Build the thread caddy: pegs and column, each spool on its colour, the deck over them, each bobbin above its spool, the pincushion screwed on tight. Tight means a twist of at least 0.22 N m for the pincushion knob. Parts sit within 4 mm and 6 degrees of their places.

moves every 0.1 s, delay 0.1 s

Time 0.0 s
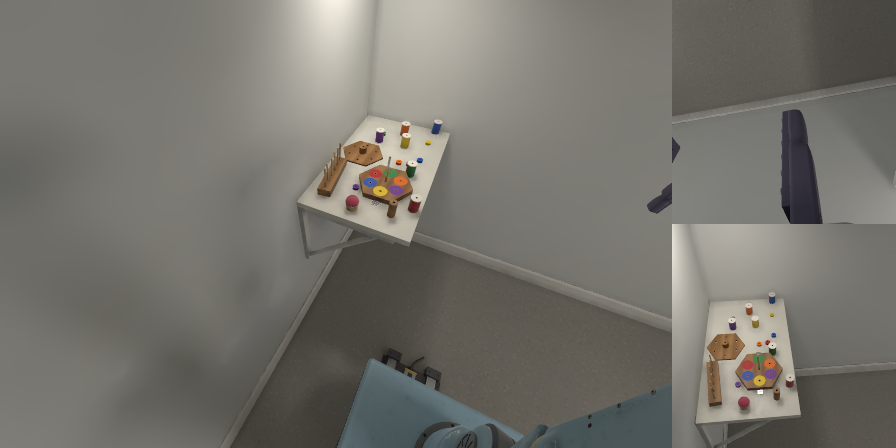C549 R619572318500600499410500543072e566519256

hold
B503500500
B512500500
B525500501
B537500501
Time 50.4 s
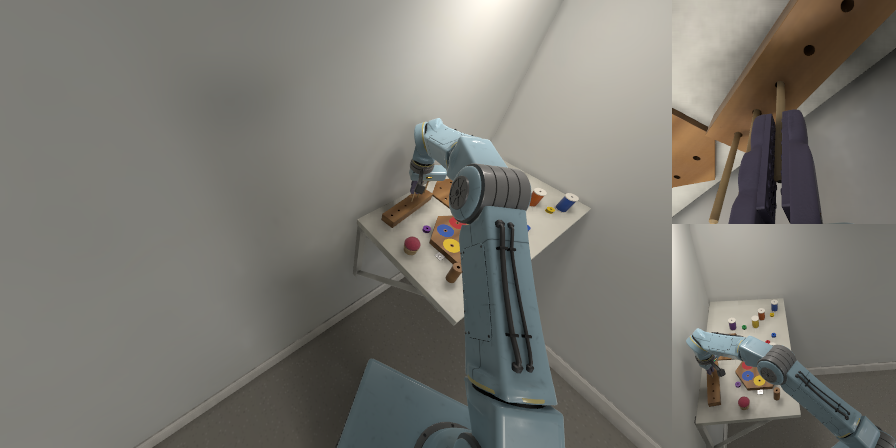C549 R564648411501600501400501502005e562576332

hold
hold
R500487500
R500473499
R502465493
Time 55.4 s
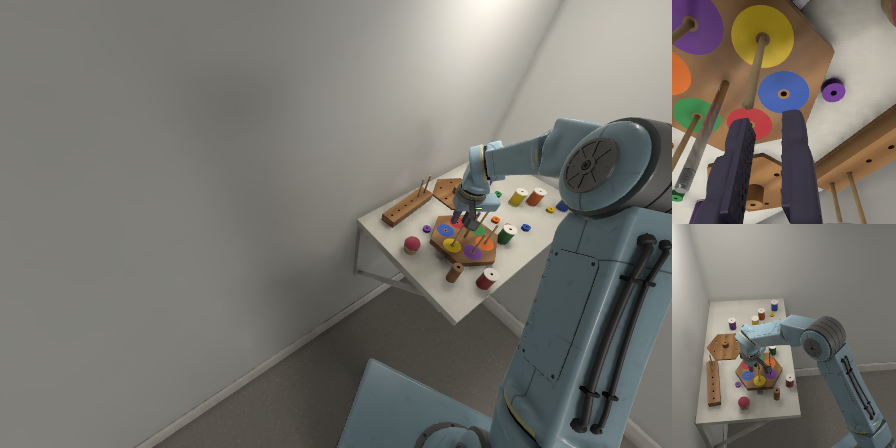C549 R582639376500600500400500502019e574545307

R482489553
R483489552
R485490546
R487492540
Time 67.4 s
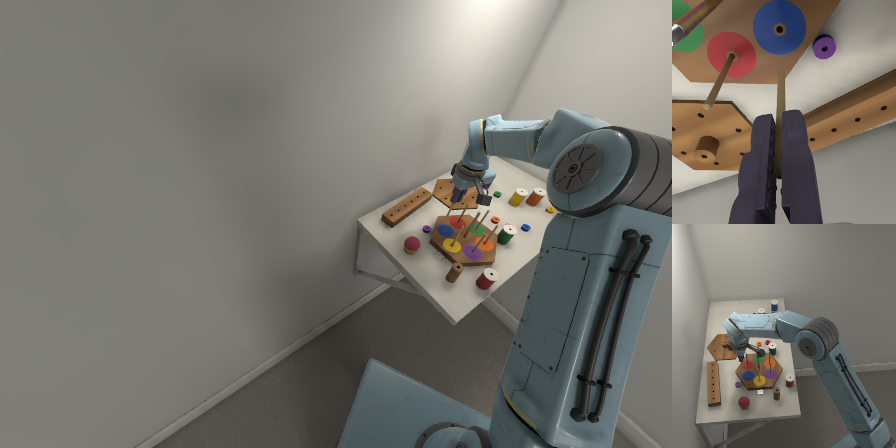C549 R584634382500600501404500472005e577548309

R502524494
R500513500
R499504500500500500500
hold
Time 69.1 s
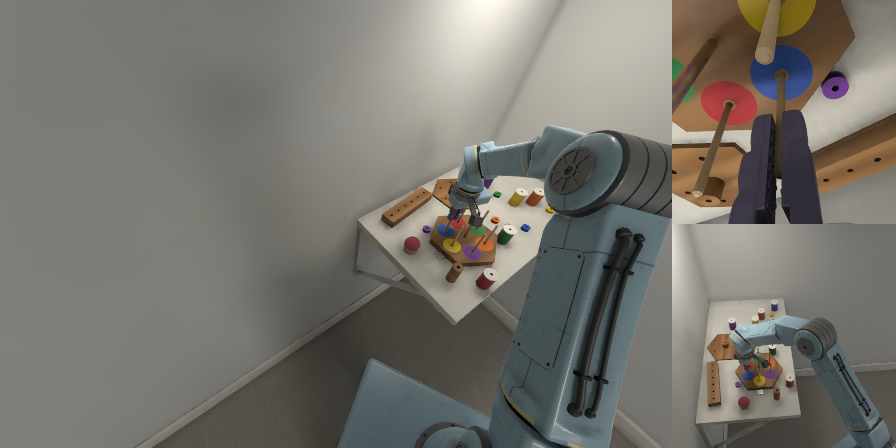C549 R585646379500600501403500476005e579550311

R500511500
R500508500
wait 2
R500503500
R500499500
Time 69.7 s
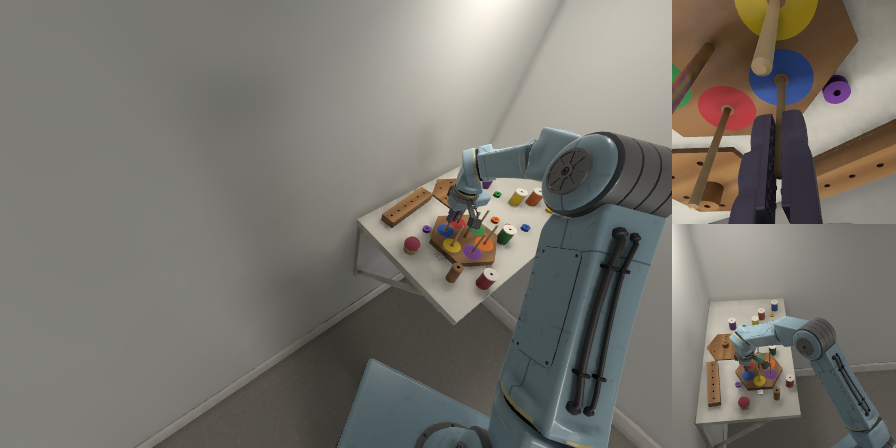C549 R585648380500600501403500476005e579551311

hold
hold
R500499500500500500510
R500499500500500500508
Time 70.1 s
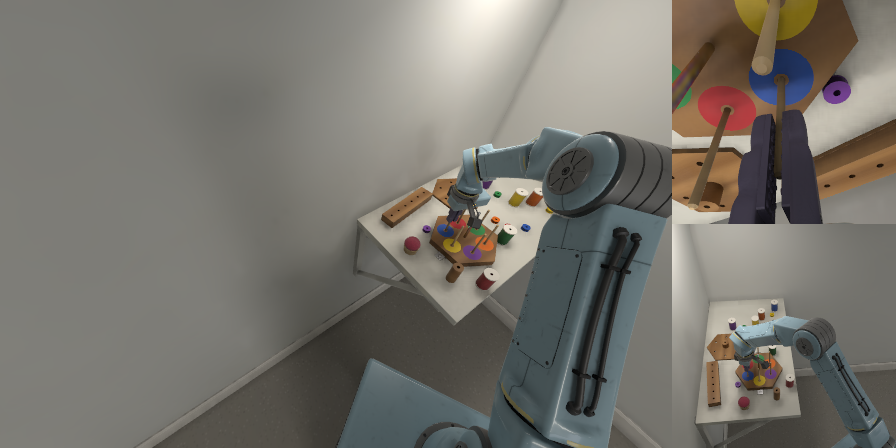C549 R585647379500600500403500476005e579551311

hold
hold
hold
hold
R500485500
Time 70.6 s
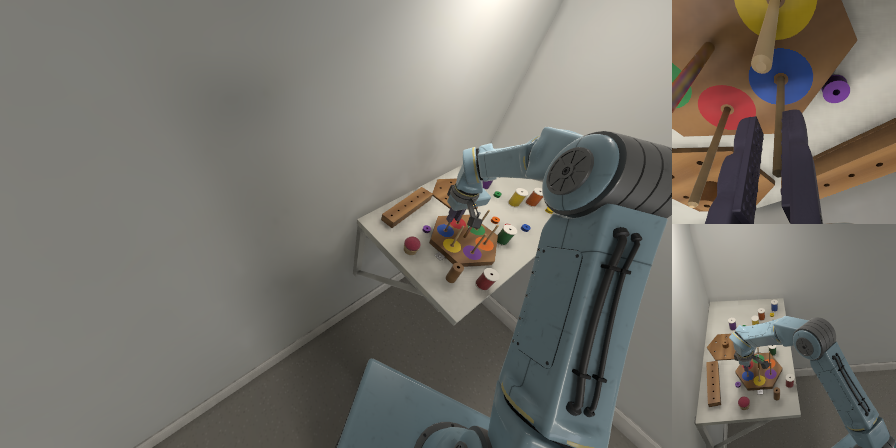C549 R585647379500600500403500476014e579551311

R498470498
R495462493499503500500
R492465487497508500527
R485476475494517500500
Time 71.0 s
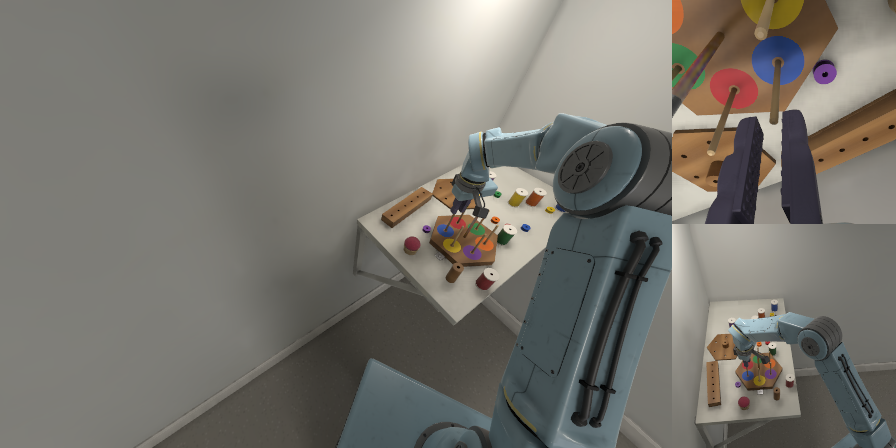C549 R584635377500600500402500479014e577546307

R480492462491525500500
R481507453489530501500
R487517448489532502500
R495525447489531503500
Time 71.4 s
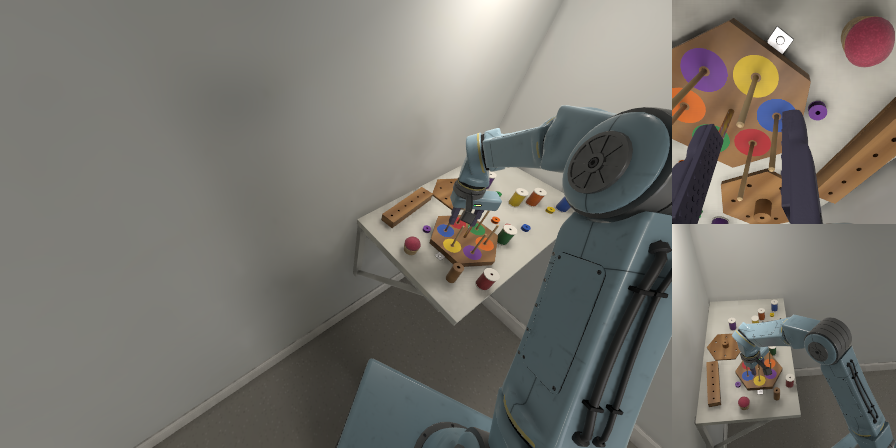C549 R576633360497599487402499518041e570538299

R501530452491528503500
R503531467494519502500
R501527483496510502500
R500516494
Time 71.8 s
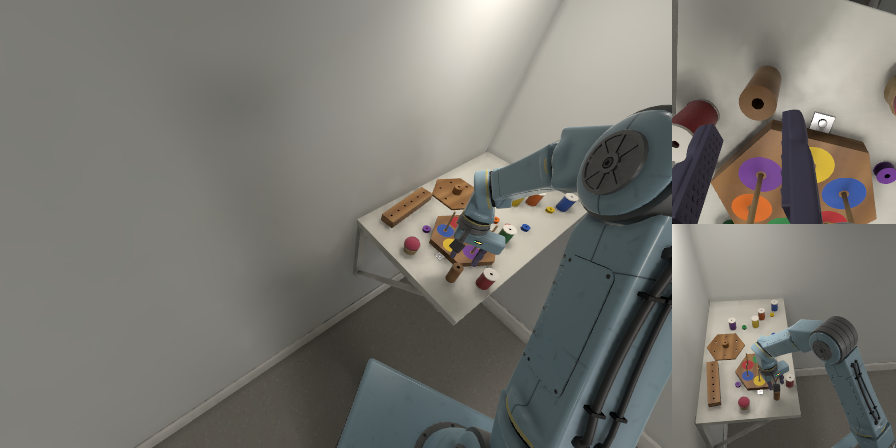C549 R576646343487597478414500551041e572537298

hold
R500500500
hold
hold
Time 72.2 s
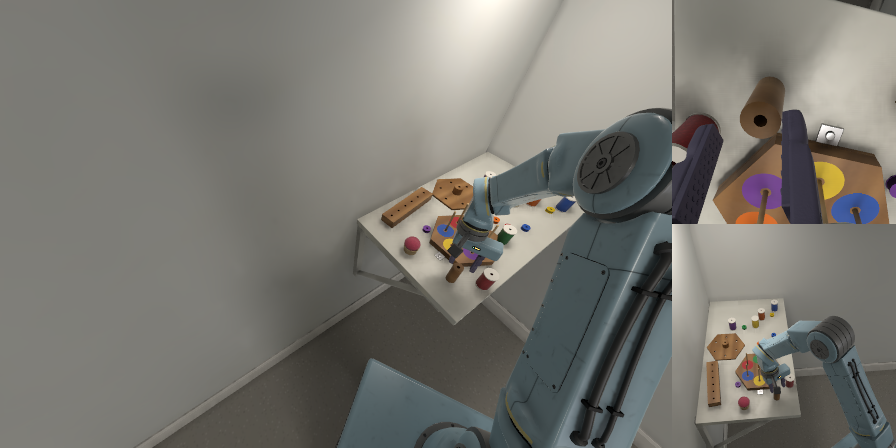C549 R576647342486597478414500552041e572538298

hold
R501506499
R502512499
R502513499
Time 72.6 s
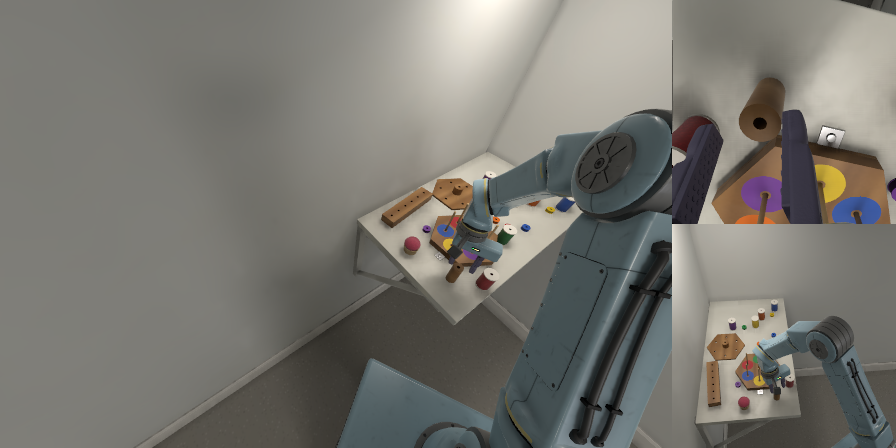C549 R576649342486597478414500552041e572538299

R502511499
R501506499
hold
hold
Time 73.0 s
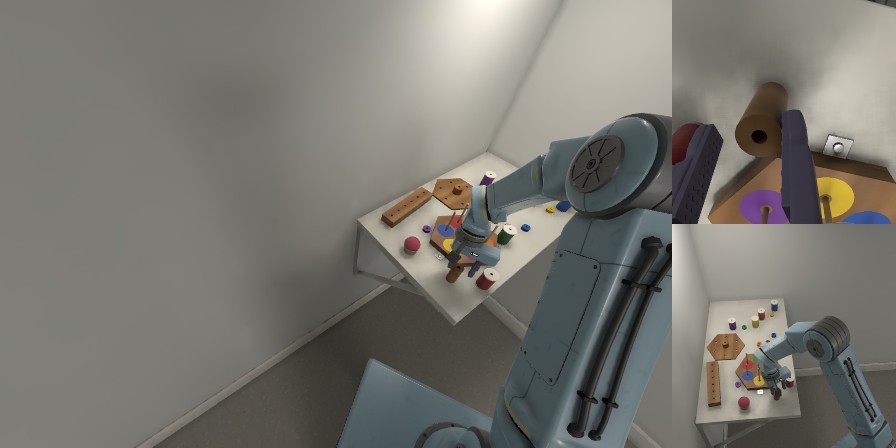C549 R577653342486597478414500552041e574540301

R500500500500500500460
hold
hold
hold
hold
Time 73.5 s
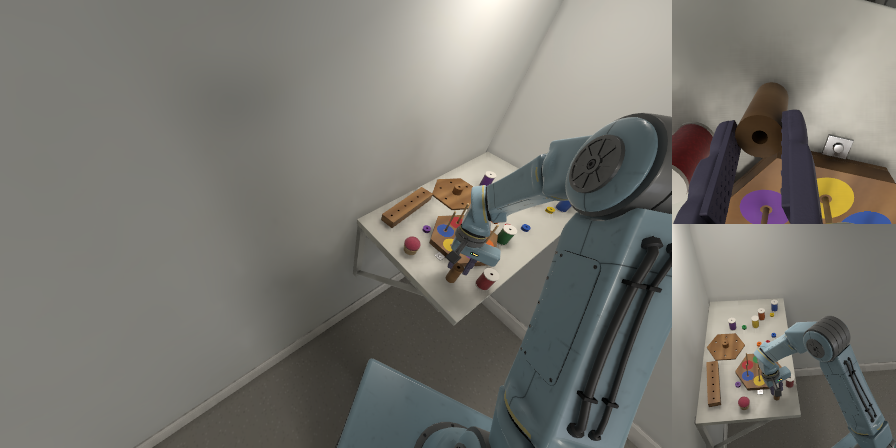C549 R577653342486597478414500552027e574540301

hold
hold
hold
R500485500
R501470502500501500500
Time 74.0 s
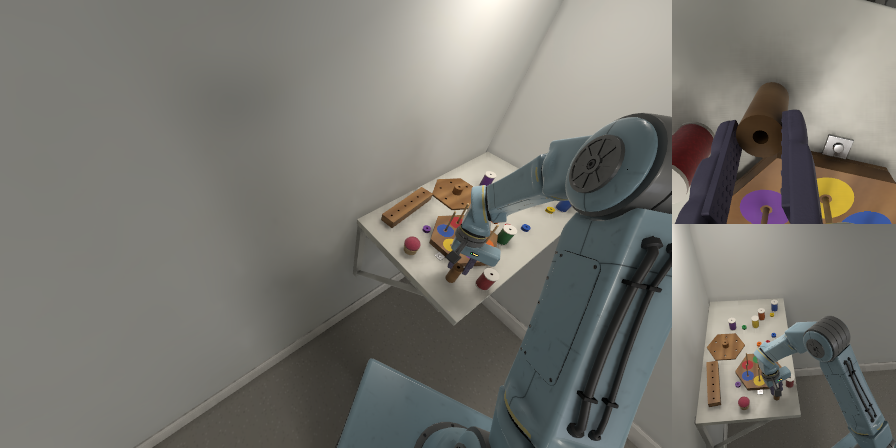C549 R577653342486597478414500552027e574540301

R507462512500502500500
R514461525500503500500
R520460536500505500500
R523461541500506500500
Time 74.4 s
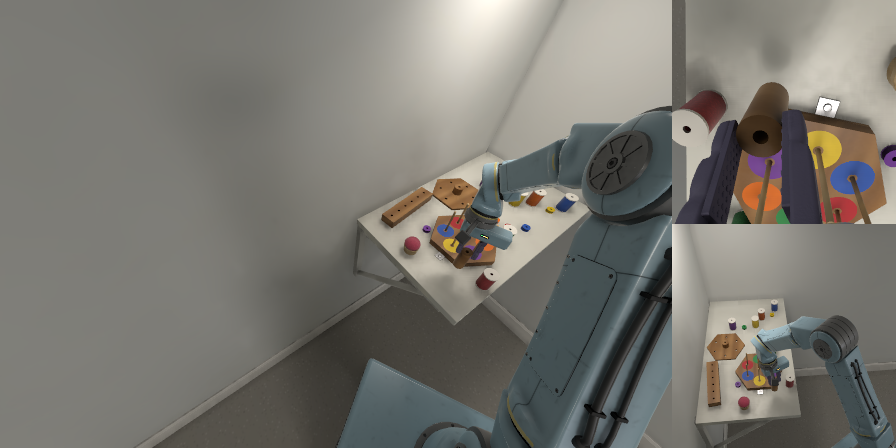C549 R581635349486597479416500555027e573537297

R525462545500507500500
R525463544500507501500
R521469537500506501500
R517477531500504500500
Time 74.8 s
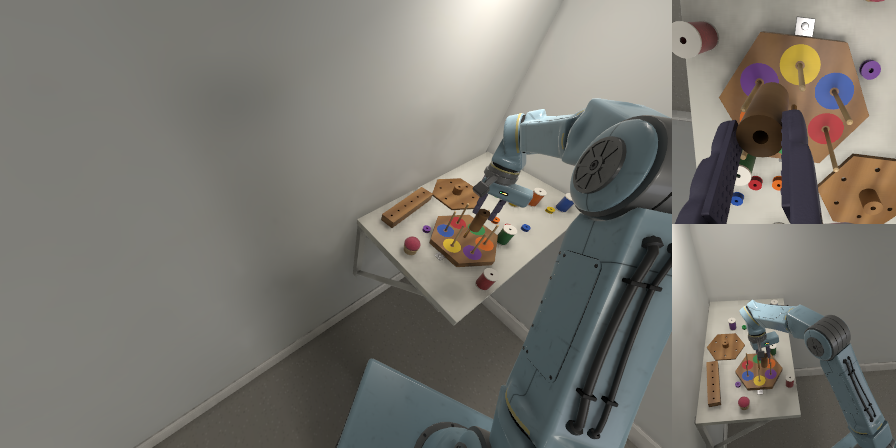C549 R590621366484597480422500562027e576542303

R511494520500503500500
R506509510
R503511504
R500506501
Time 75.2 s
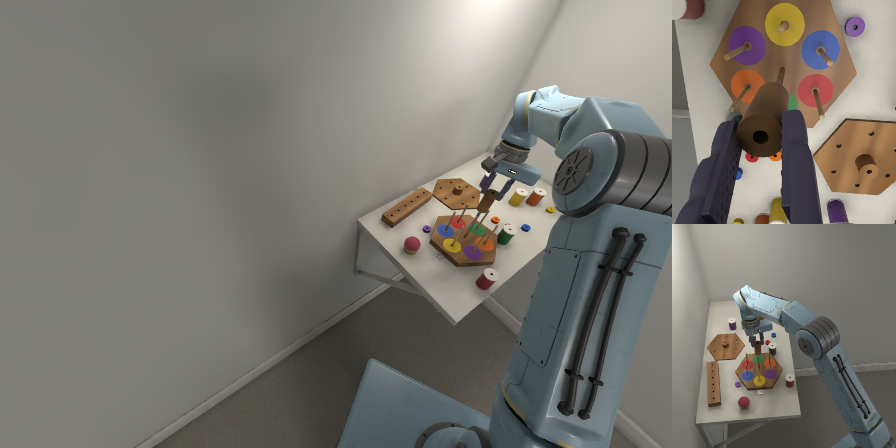C549 R595617375483596480425500566027e579549309

hold
hold
hold
R501504501
R501507501500500499500
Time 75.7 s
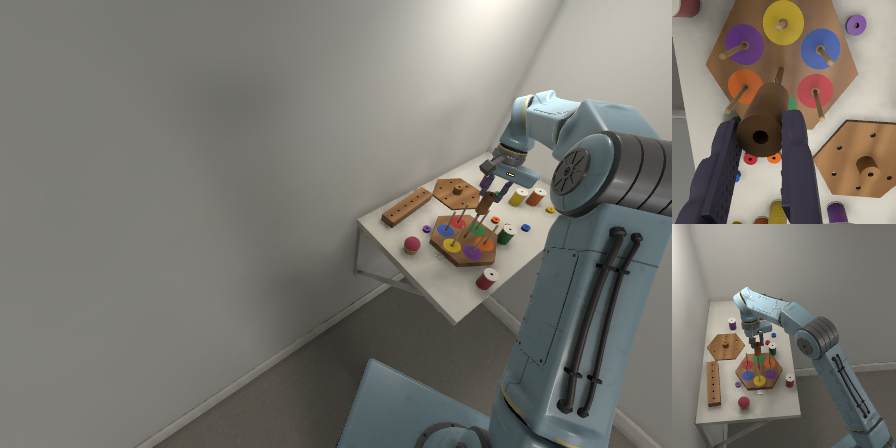C549 R596618375483597480425500566027e579550310

R501509501
R500509500
R500510500
R500509500
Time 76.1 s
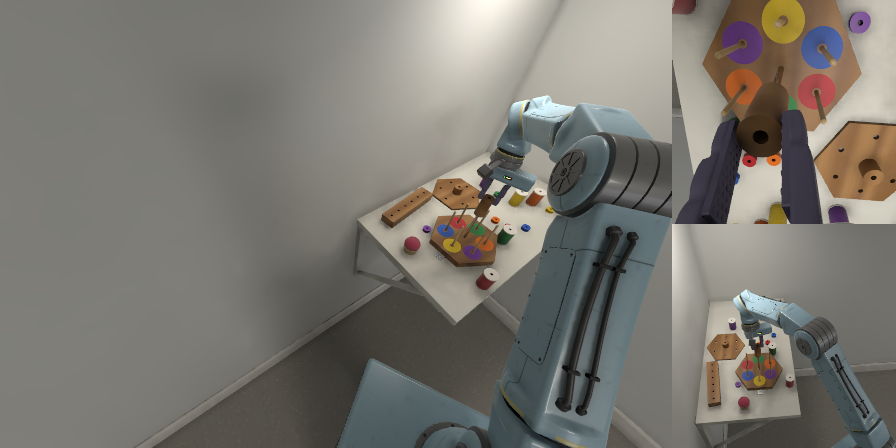C549 R596622375484597480425501566027e579551311

R500505500
hold
R500500500
hold
R500502500
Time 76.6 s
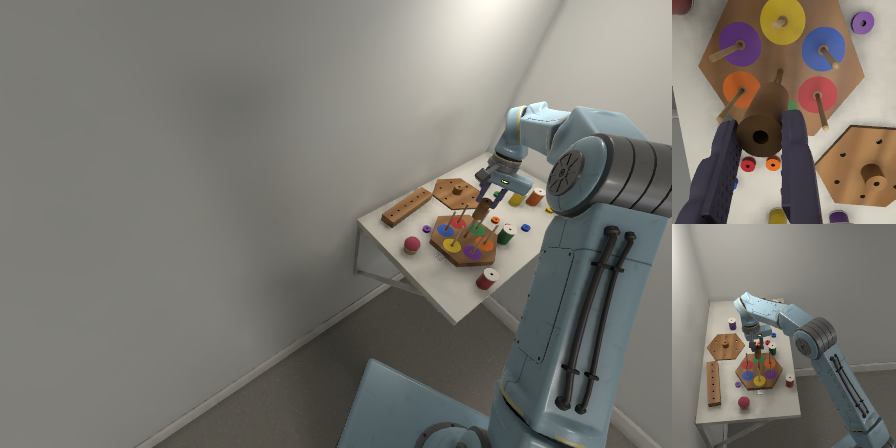C549 R596624375484597480425501566027e579551311

R500509500
R500518500
R500523500
R500525500
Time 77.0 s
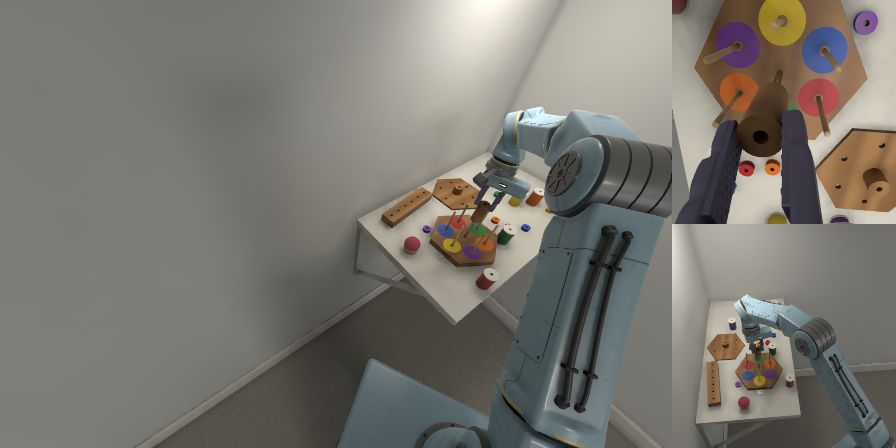C549 R596628375484597480425501566027e580552312

R500526500
R500525500
R501524500
R501523500
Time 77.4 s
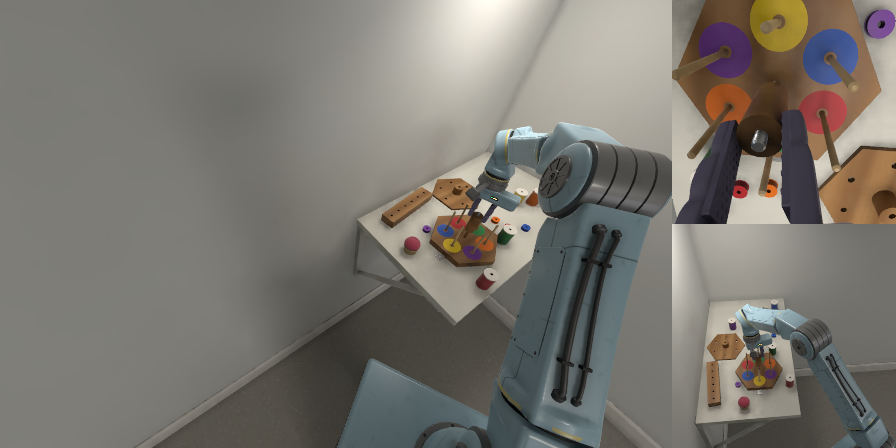C549 R596639375483597480425501566027e581556314

R500518500
R500511500
R500505500
hold
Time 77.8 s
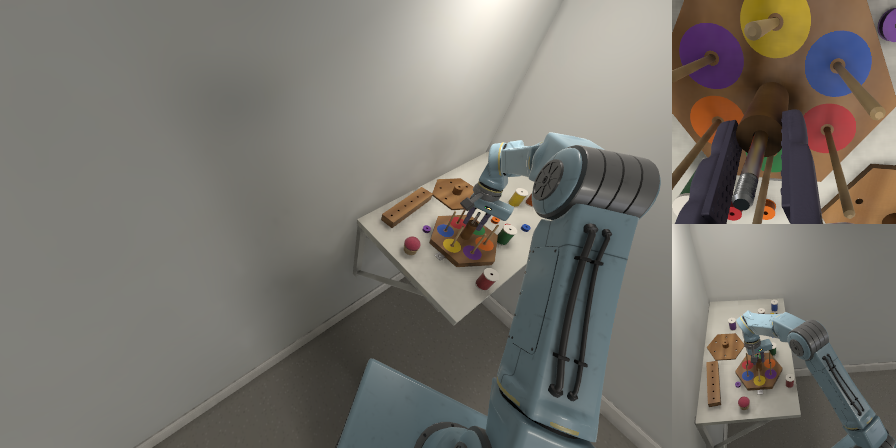C549 R596647375483597480425500566027e582559317

hold
R500500500500501500510
R500500500500501500507
R500500500500500500500
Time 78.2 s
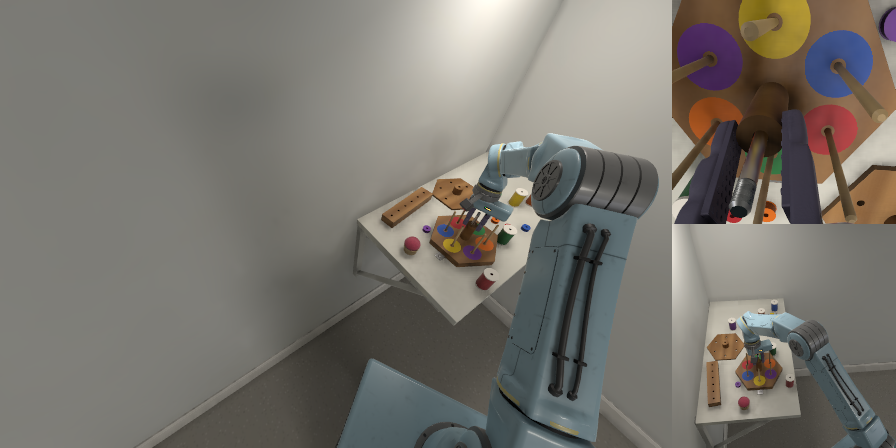C549 R596647375483597480425501566034e582559317

hold
hold
hold
R500488500
R499474500
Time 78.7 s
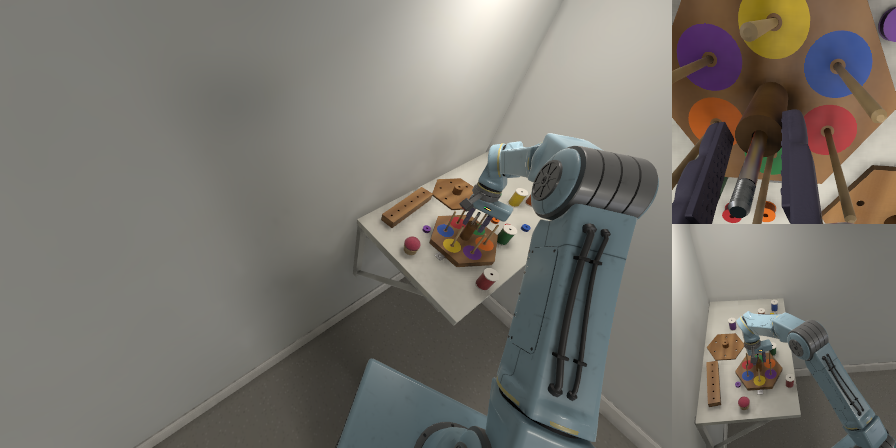C549 R596647375483597480425501566034e582559317

R499462500
R499459498
R500464490501500499500
R501474480503501497517
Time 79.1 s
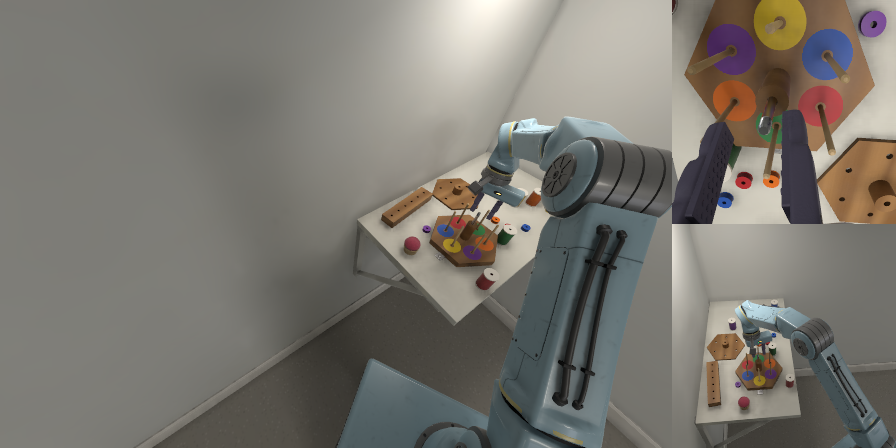C549 R595629374484597481425501566034e579551310

R501490468505502496500
R501504458507503494500
R502518453507504493500
R502527453507503493500
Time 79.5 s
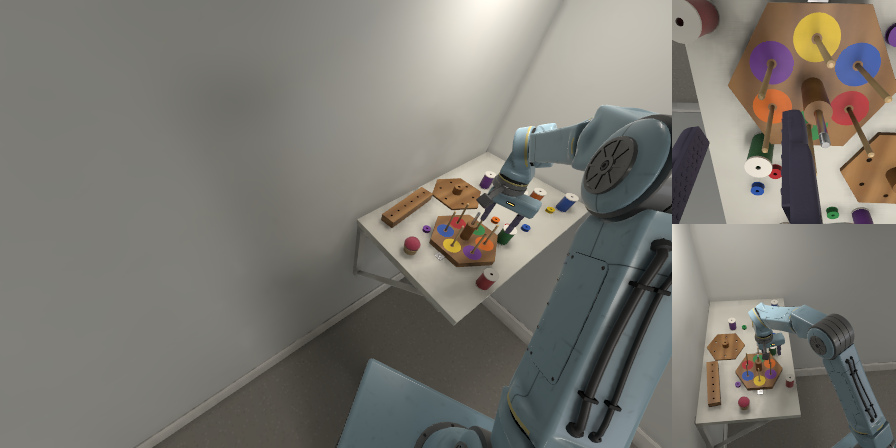C549 R596630357492599491428500569051e575537296

R502533457507503494500
R502534462506503494500
R501532474504502496500
R501527488
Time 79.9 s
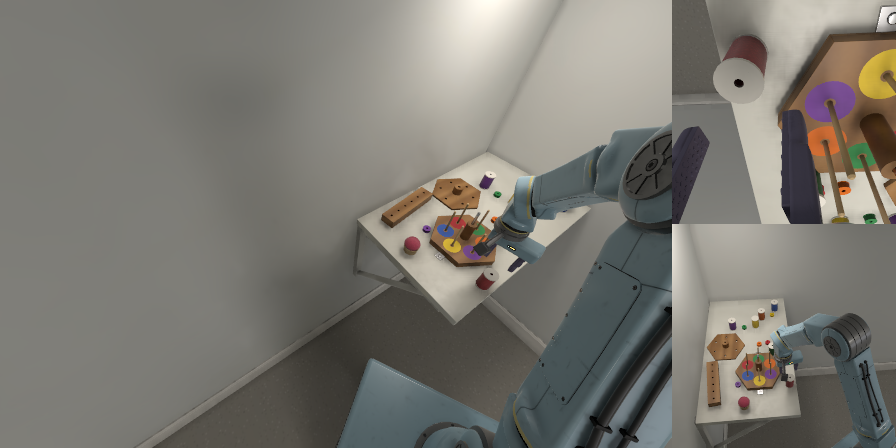C549 R596643342499600499431500572051e574533290

R501516496500500499500
hold
R500500500
hold
